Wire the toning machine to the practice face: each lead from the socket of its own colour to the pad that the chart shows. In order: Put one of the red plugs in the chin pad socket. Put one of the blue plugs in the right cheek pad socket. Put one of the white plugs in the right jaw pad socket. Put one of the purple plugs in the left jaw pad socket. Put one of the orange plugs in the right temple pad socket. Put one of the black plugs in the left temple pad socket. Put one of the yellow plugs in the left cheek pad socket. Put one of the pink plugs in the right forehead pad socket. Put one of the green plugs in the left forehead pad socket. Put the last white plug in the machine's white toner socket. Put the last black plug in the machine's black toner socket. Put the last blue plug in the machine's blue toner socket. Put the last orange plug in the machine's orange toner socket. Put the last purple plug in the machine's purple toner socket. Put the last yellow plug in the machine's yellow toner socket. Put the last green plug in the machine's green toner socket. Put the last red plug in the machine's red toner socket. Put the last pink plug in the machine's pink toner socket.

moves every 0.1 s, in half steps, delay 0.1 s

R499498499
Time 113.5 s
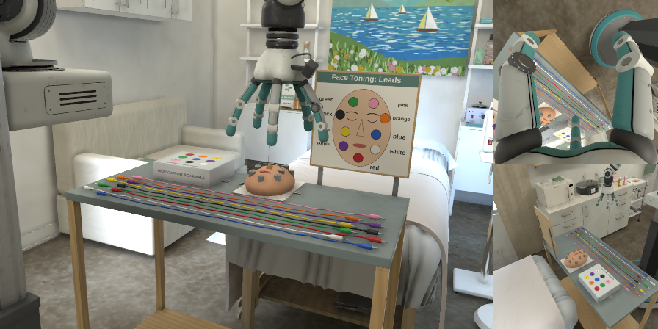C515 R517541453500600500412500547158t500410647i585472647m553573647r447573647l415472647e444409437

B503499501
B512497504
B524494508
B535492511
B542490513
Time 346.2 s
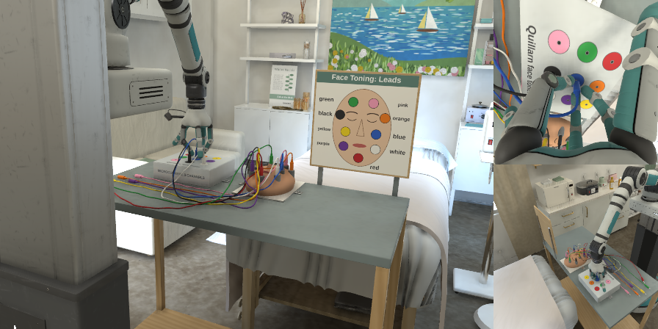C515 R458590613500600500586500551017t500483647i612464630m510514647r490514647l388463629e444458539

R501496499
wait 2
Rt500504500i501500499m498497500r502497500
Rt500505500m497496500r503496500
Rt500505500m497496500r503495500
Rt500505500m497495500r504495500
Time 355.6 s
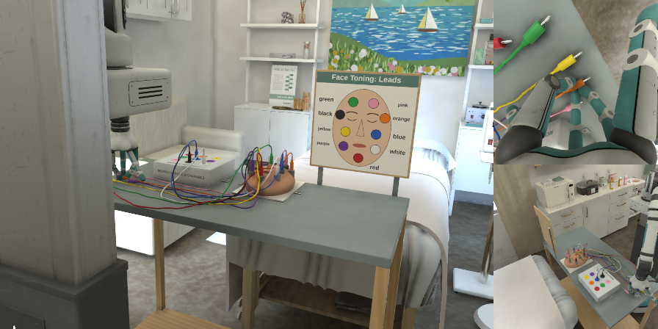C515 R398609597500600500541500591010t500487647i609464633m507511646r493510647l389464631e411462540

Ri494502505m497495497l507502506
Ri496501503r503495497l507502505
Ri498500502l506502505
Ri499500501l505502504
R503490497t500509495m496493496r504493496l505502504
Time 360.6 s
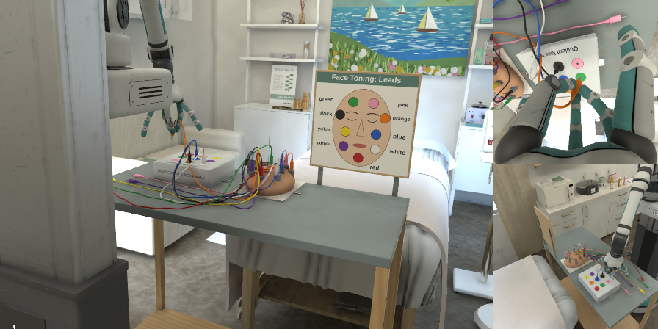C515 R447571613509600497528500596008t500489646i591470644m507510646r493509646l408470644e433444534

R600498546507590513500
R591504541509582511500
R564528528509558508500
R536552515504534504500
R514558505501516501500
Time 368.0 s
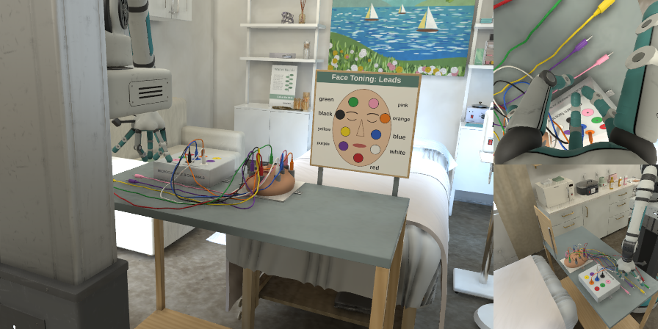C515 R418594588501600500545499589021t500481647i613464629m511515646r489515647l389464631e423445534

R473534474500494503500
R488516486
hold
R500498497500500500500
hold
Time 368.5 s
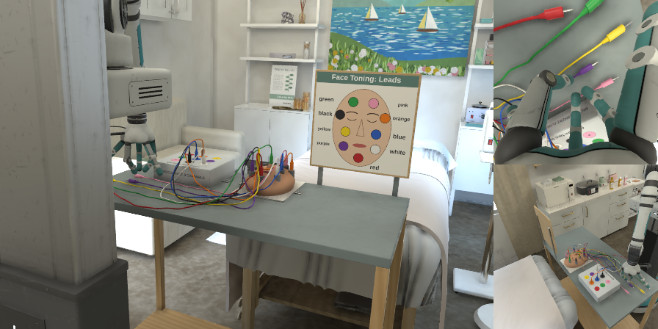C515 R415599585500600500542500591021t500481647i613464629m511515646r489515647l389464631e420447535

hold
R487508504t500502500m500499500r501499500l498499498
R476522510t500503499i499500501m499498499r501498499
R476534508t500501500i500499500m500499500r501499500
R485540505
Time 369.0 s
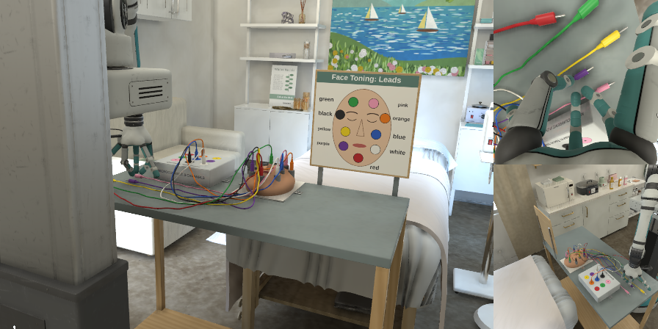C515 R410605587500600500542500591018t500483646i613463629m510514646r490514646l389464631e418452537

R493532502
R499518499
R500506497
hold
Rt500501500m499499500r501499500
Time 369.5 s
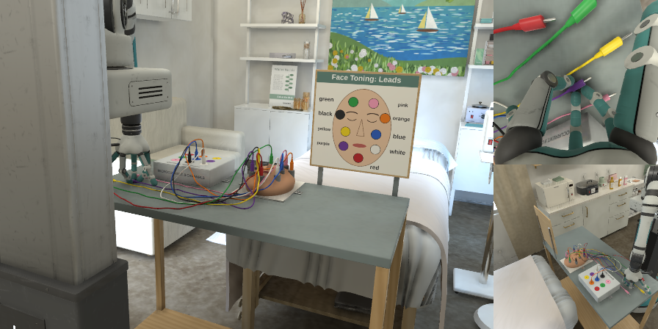C515 R409609587500600500542500591018t500483646i612463630m510514646r490514646l389464630e417456539

Rt500505500m497497500r503496500
hold
Rt500505500m497496500r503496500
Rt500499500m497496500r500499500
Rt500502499m499499499r501498499
R501502496t500506497i499501501m498497497r503496497l501500500
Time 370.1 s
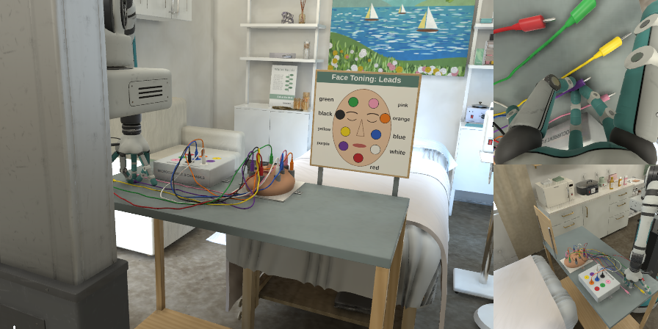C515 R409609587500600500542500591011t500486647i612463630m508510647r492511647l389464630e417456539

Rt500508496i495502505m497496497r504495497l504502504
Ri492503507l507502506
Ri492503506m497495497r503495497l506502505
Ri494502505l506502504
Ri494502504l504502503
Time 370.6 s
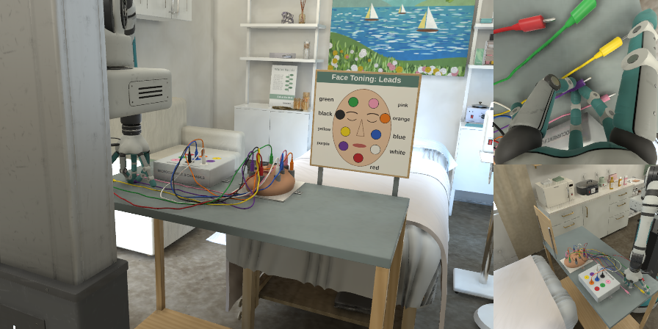C515 R409609587500600500542500591009t500488646i603467638m508511646r493510646l397467638e417456539

Ri494502504l503501502
R503496497t500508496i496501502m497495497r503494497l505502503
R503478497t500509495i496501502m496493496r504493496
R501456499500496500500i496501502l504501502
R506428506499478496500t500509495i495502503l504501502
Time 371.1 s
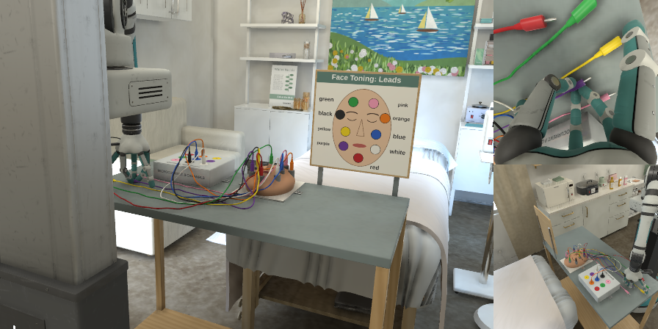C515 R410605587500600500541500591009t500488646i596469642m507510646r493510646l404469642e417453537

R512412514497458489500i495502503l504501502
R519410524497434483500l504501502
R523416528498416479500l504501502
R526418531502410477500
R525424529504412479500
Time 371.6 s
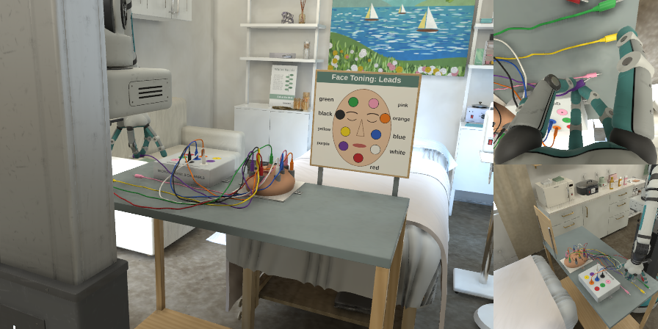C515 R415582594515599504479499598009t500488646i591471645m507510646r493510646l409470645e417439530

R522450524505426483500
R517484517507444487500
R512530511504468493500
R506566506503486497500
R503570503
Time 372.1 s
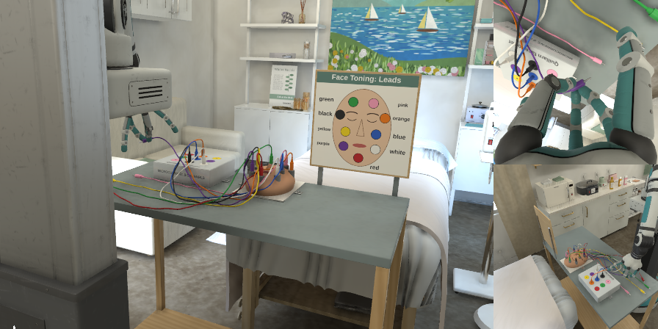C515 R419581599520597515439500579009t500488646i591471645m507510646r493510646l410470645e417440530

R501552499
R501528496
hold
hold
hold
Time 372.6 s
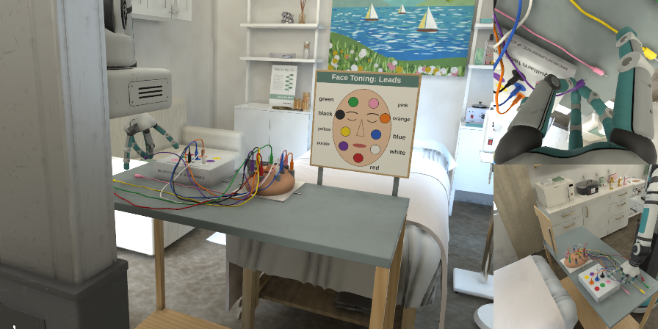C515 R419591599520597516438500579009t500488646i591471645m507510646r493510646l410471645e416445533

R504508499
R507520501t500507496m497495497r502494497l501501500
R507522501t500506497m498495497
R506518500r501495497
R506514500t500505497i500500499m498496498r501495498l499499499
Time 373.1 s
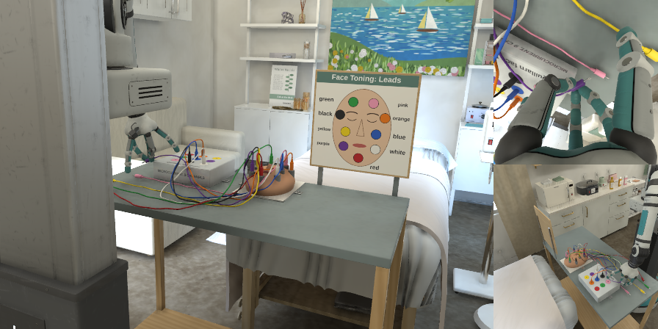C515 R420595600520597516438500579009t500487647i591471645m508510646r493510646l411471645e416448535

R506516500i501500499m498497498r500496498l497499499
R507520501i502499498r500497499l496499498
R506518503t500506497i503499498m499497499l496499498
R504508501i503499498
Ri503499499l497499499
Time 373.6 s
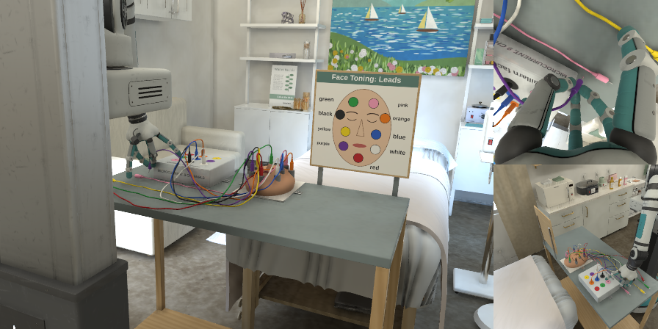C515 R421599601520597516439500579009t500488646i593470643m508511647r493509646l407470643e417452537

Rt500504498i503499499m498496497
Rr500498500l498499499
hold
hold
R500494497
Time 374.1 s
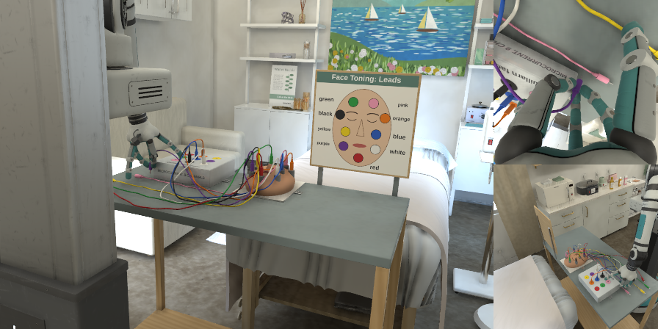C515 R421599601520597516439500579009t500488646i596469642m509511646r493509646l404469642e417452537

R494480492t500507497m495494497r502497498
R488458486t500509495i498501501m494492495r503495496l503501501
R487424485i496501502r504495496l504501502
R491394489i495501502m495491494l505501503
R503390494499506501500i495501502l504501502
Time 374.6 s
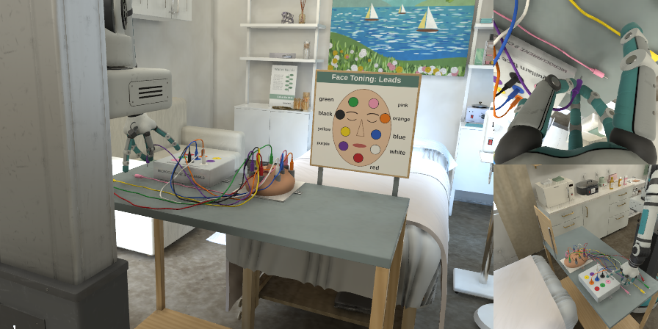C515 R418584599520597517438499579008t500489646i593470643m508511646r493509646l407470643e416440530

R520408500497516503500m495491495r504495497
R552446506494540506500
R584478511495562509500
R609496516495580514500
R623498516498590517500i499501501r505496497l501500501
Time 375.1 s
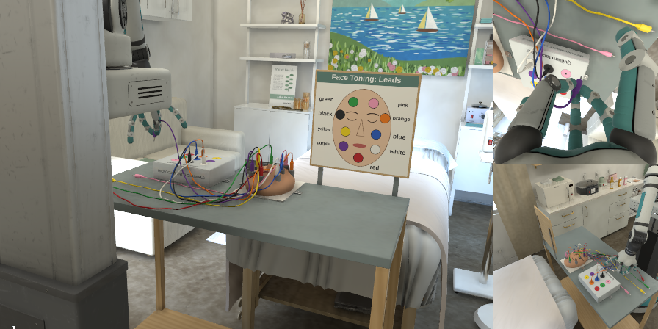C515 R432571600519598506470500595008t500489646i590470644m508511646r493509646l410471645e427435528

R629498516500594517500
R628496514503594517500
R618498513505588515500
R603506511506578511500
R574530507507554507500
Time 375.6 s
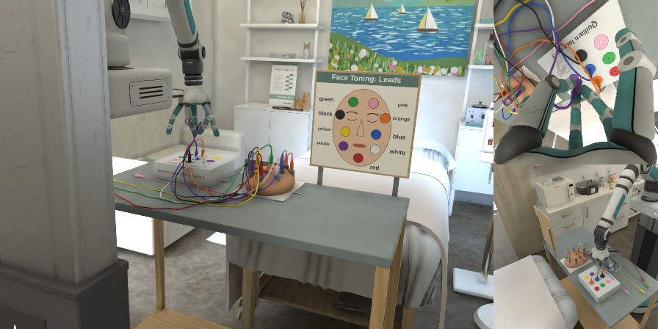C515 R467572605502600498558500581008t500489646i589471645m508511647r494509646l411471645e447442531

R542552502504530504500
R517558500501512501500m494491494
R504546499501504499500
R500526497
hold
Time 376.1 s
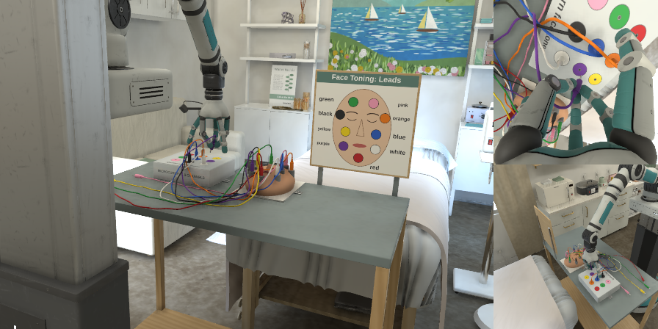C515 R472584606500600500570500572008t500489646i589471645m508511646r494509646l411471646e451451534

hold
hold
R501508496t501506497m494492495r505497497
R501518493t501505497m495493495r504498497
R501520493t501505498r503498498
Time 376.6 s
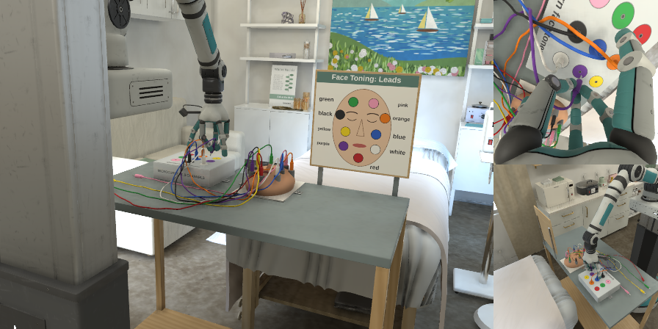C515 R472586605500600500570500572008t500489646i589471645m508511646r494509646l411471646e452452535

R501516496501500501500t501505498m495494496r503499499
R501512499t501504498
R500508497i501500500r503499499l499500499
R496502501t501504498i501499499
R492498503t501504498i502499499l498500499
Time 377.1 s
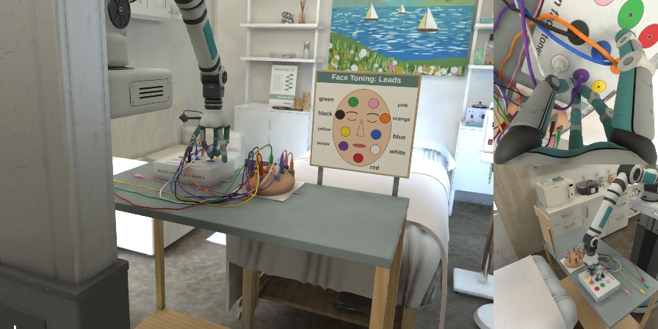C515 R472590606500600500570500572008t500489646i590471645m508511646r494510646l411471645e452455536

R490498504
R492500506t501504498m495493496r502498499l498499499
Rt501504498i501500499m496493496
Rt501504498i501500499l498500499
Rt501504498m496494496
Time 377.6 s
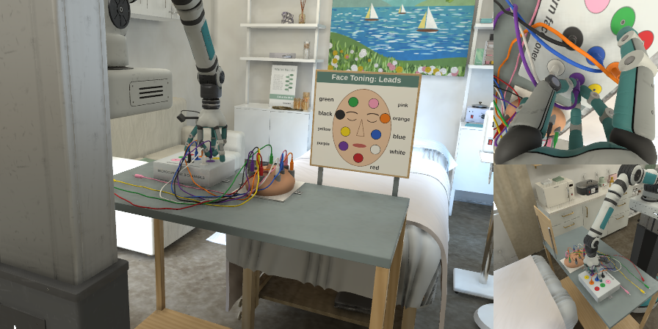C515 R470590607500600500569500572008t500488646i592470644m507510646r494510647l408470644e451455536

hold
Rt501507496i503499499m495492495r504496497l498499499
R501498499t501516490i504498498m491485489r510489491l496498498
Rt501526481i503499499m486478481r515482483l497499499
R501496499t500529477i498501501m484477480r515478480l501500500
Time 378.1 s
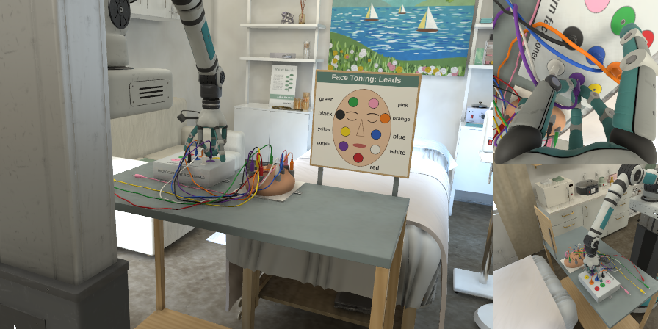C515 R470590607500600500570500572006t500490646i595469642m507510646r495509645l404469642e451455536

R501498499i496501502l503501501
R501506499i495502502l503501501
R500514497t500526480i496501502m485479483r513480483l504501502
R500520494t500521485i496501502m488483487r510484487l504501502
R500526494t500524482i498501501m486480484r512482485
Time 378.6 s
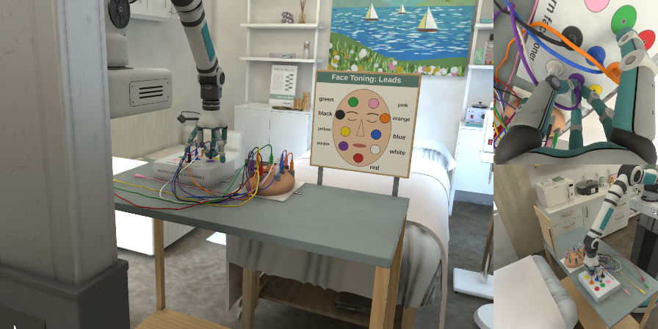C515 R470592607500600501570500572005t500490645i590471645m507510646r495509645l410471644e451457537

R500526492t500526479m485478481r514479482
R500530492t500527478m484477480r514478481
R498524493
Rm484478481
hold
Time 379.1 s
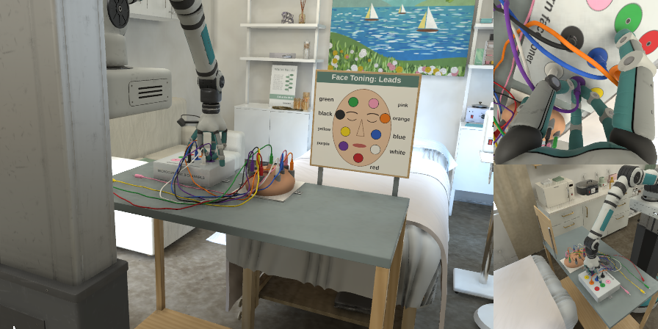C515 R470593607500600501570499572005t500490644i589471645m507510645r495508645l411471645e451458537

hold
R500510494
R501498496t500527479i501500500r514479482
R500496497t500519486i507498497m489484487r510485488l494498497
Rt500504496i516495491m497495496r501497497l484495491
Rt500493501i517494488m504504501r495506501
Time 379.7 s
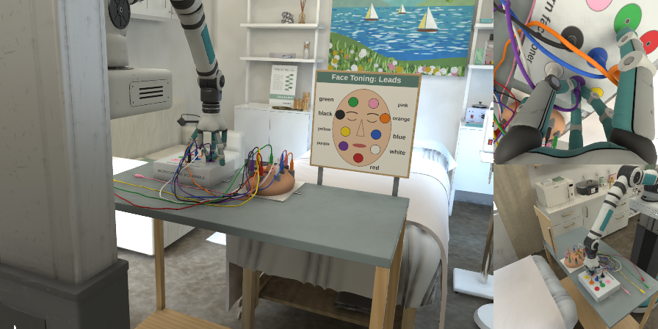C515 R470593607500600500569500572006t500489645i596469642m507510645r495509645l404469642e451458537

Rt500491502i516495488m505505501r494507502l486495490
R501498496t500491502i511496491m505506501r494507502l491497492
Rt500496501i506498495m502503501r497504501l492498493
Rr499501500
Rt500501500
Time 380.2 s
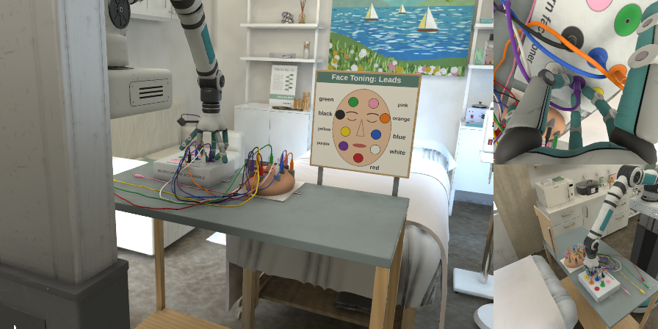C515 R470593607500600500570500572023t500481647i612464629m512516647r489516647l387464629e451458537

hold
Rt500501500
R500494497
R500480497
R500458497
R496430496
R487412493500498500500
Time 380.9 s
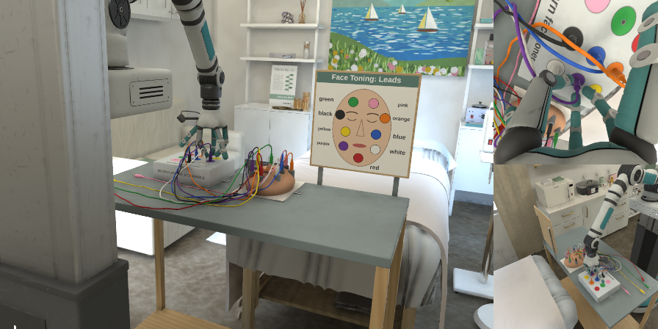C515 R470587607500600500570500572023t500481647i612464629m511516647r489516647l387464629e450451535

R456430485500492500500
R423462476500488500500
R398488471500484500500
R386500465499482501500
R383512463499482501500
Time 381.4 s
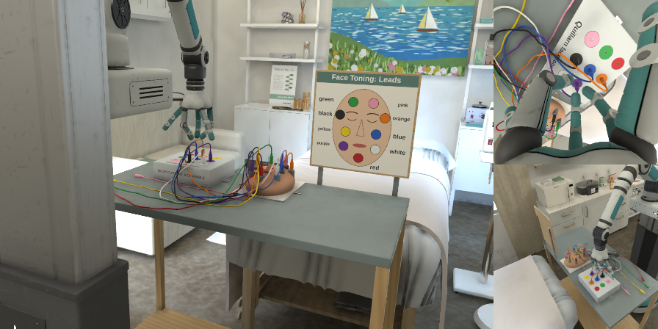C515 R452575602500600501562499579023t500481647i612464629m511516647r489516647l387464629e439439530

R385520464500484500500
R386528465500484500500
R390536467499486501500
R393548467499488501500
R398556468501488501500
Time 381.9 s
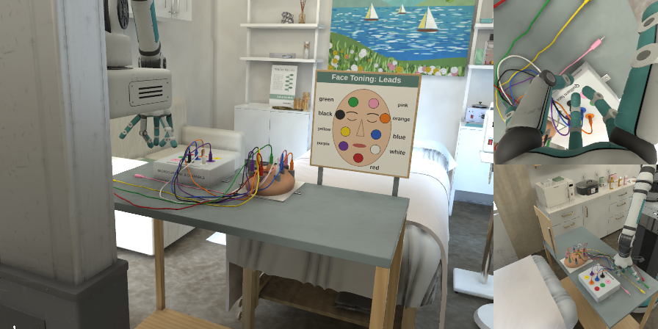C515 R420583593500600500550500587023t500481647i612464629m511516647r489516647l387464629e423440531

R403560471501490501500
R412560473500492500500
R435548479500494500500
R460532487
R483514492500498503500
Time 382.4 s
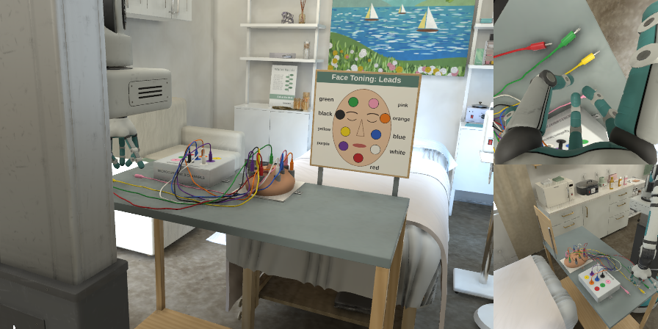C515 R398598587501600500543500590023t500481647i612464629m511516647r489516647l387464629e410449534

hold
hold
hold
hold
R487508504
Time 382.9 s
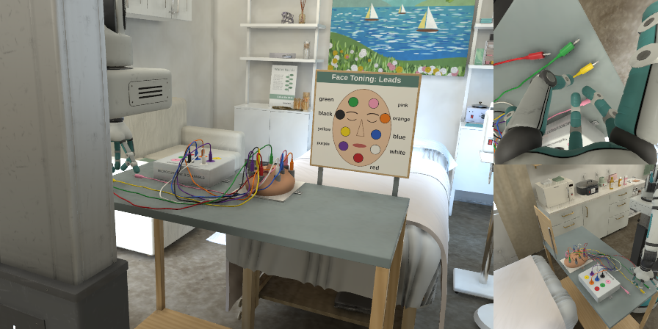C515 R396599587500600500542500591023t500481647i612464629m511516647r489516647l387464629e410449534

R475522509
R475536509
R483540506
R492532500
R499520499
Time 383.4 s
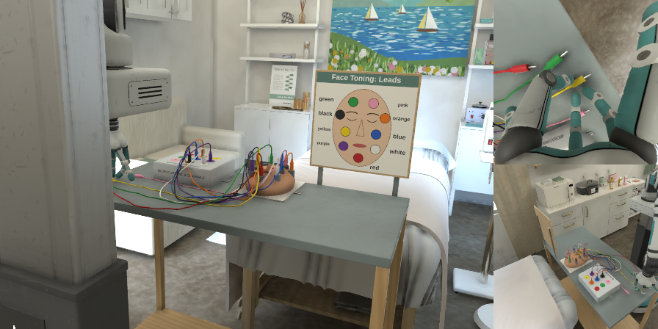C515 R391608589500600499542500591023t500481647i612464629m511516647r489516647l387464629e406458537

R501508499
hold
hold
Rt500503500m498497500r502498500
Rt500505500m497496500r503496500
Rt500505500
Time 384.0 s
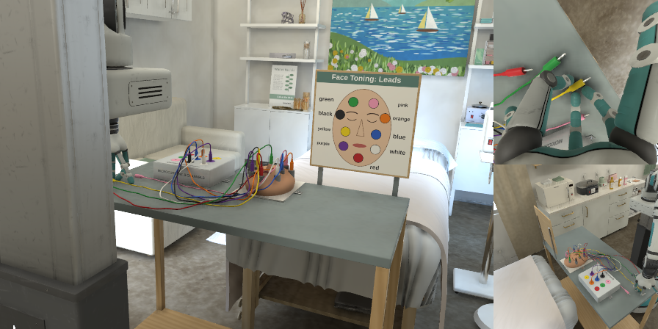C515 R391609589500600500542500591018t500484647i612464629m510513647r490514647l387464629e406459538

Rt500505500m497496500r503496500
Rt500505500m497496500r503496500
Rt500499500m500499500r503496500
Rt500503498m498498498r502498498l501500500
Rt500507496i496501504m497496497r503496497l505501504
Rt500508496i494502505m497495497r502496497l506502505
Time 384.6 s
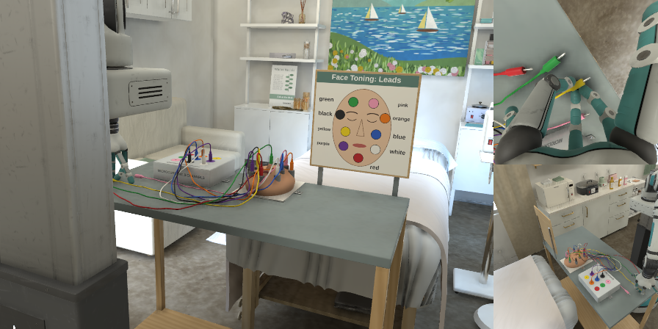C515 R391609589500600500542500591010t500487647i612464629m508511647r493511647l388464630e406459538

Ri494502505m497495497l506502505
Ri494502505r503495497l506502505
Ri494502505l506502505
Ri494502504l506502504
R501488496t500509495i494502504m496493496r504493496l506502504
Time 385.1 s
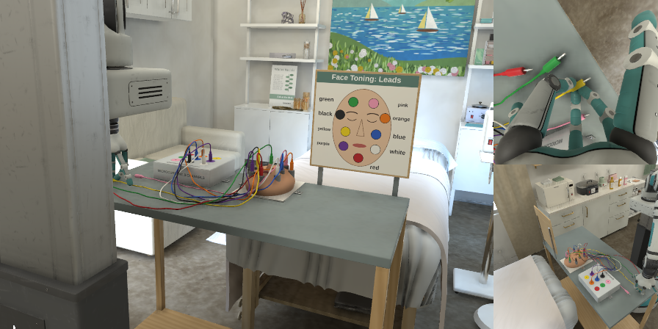C515 R391609589500600500542500591009t500488646i603467637m507511646r493511646l397467637e406459538

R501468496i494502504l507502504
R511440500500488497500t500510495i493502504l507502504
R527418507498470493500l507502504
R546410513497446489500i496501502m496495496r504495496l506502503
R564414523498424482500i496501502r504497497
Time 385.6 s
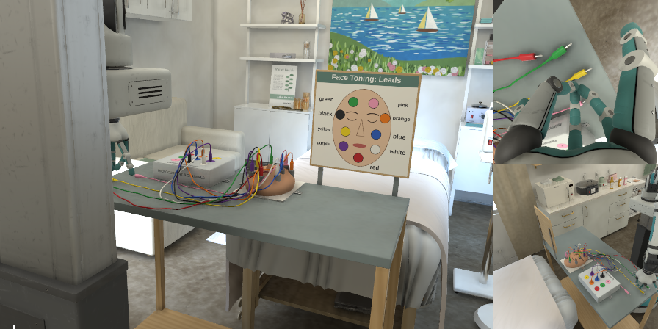C515 R395595590503600500528499596000t500495643i594470643m506506645r493506645l407470643e409447533

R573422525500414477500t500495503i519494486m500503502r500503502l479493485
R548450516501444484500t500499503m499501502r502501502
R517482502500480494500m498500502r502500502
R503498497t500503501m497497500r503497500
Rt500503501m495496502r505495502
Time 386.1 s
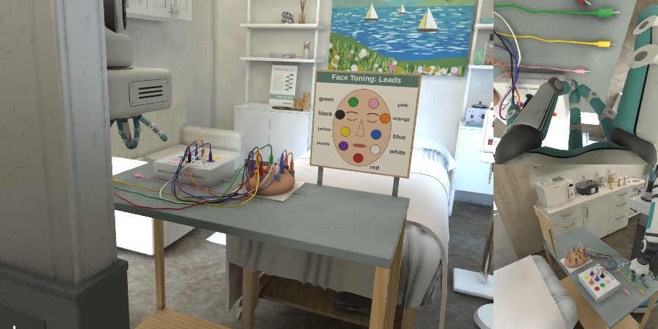C515 R407582595514599503480500598002t500494646i612464630m507507647r493507647l388464630e412441530

Rt500501500m495495502
R501492496t500501498m496496499r504496499
R501476496500502500500t500497499m498500498r502500498
R497462494500508503500t500491499m502507497r496509499
R491462492499520507500t500489500m505511498r496509497
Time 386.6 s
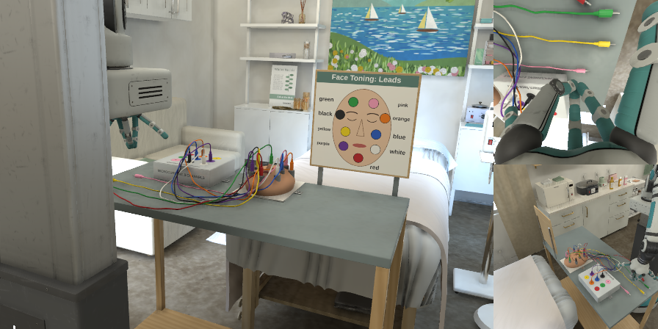C515 R406578594514599503482499598004t500490646i612464629m507507649r493507649l387463629e413438528

R487472488499530510500m506511499r496509497
R488486486499530510500m503505499r497505498
R487506485500530508500
R478534479500544511500
R471562475502552513500
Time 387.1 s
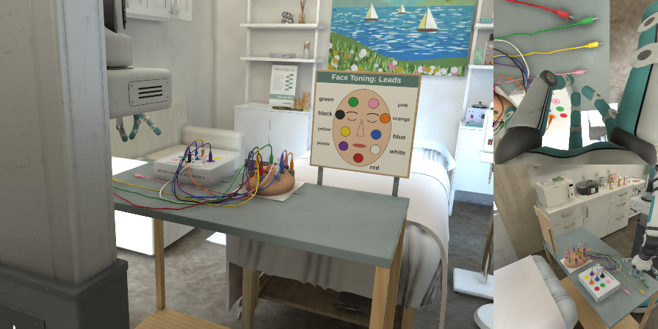C515 R402578591505600499514500599021t500482647i612464629m511515647r489515646l387463629e413437527

R473588474503546511500
R477594478503536506500
R484574485501522501500
R493544490501510501500
R498518493
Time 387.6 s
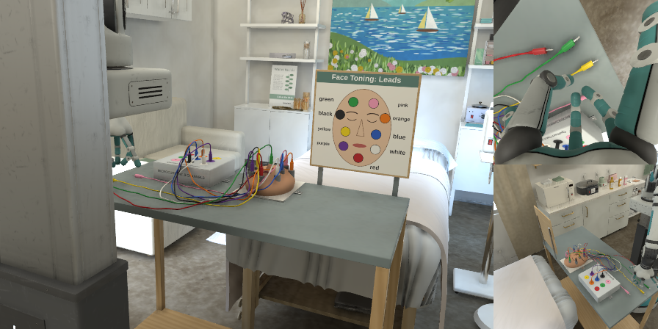C515 R396598586500600500542500591021t500482647i612464629m511515647r489515646l387463629e409449534

hold
hold
R487508507500502500500
R476522516
R478536515500502500500
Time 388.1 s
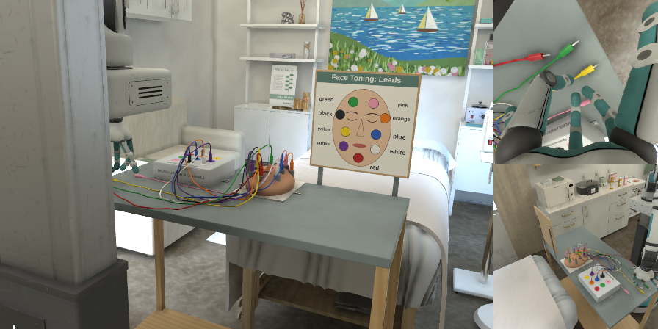C515 R394601587500600500543500590021t500482647i612464629m511515647r489515646l387463629e408452535

R485542510
R493532504
R499518499
R501508496
hold
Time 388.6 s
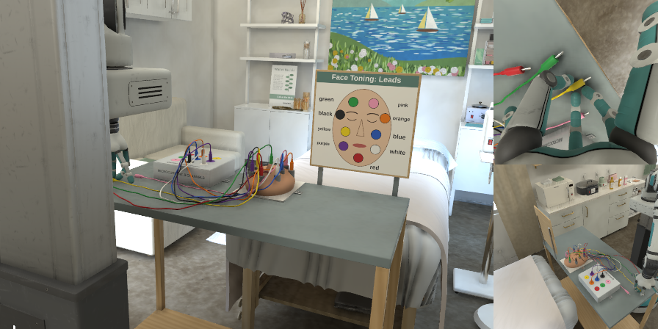C515 R391609590500600500544500590021t500482646i612464629m511515646r489515646l387463629e406459538

Rt500503500m498497500r502497500
Rt500505500m497496500r503496500
hold
Rt500505500m497496500r503496500
Rt500503500m497496500r503496500
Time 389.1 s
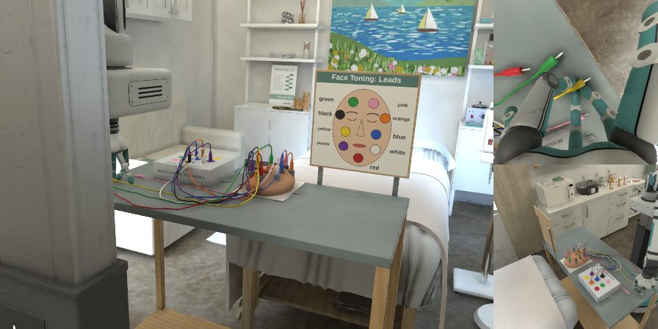C515 R391609590500600500544500590013t500486647i612464629m508512647r491512647l387463629e406459538

Rt500501500m500499500r501499500
Rt500504498i499500501m498497498r502498498l501501501
Rt500507495i496501504m497495496r503496496l505502504
Ri494502505l506502505
Rt500507496i494502505m497495497r504495497l506502505
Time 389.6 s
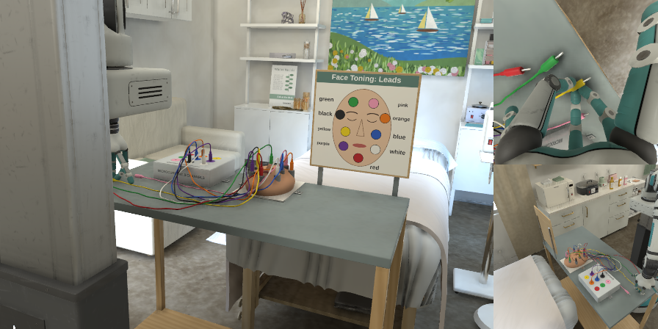C515 R391609590500600500544500590010t500487646i609464632m507510646r492511646l391465632e406459538

Rt500507497i494502505l506502505
Ri494502505l506502505
Ri494502504r503495497l506502504
R503488497t500509495i494502504m495493496r504493496l506502504
R503468497i494502504l507502504
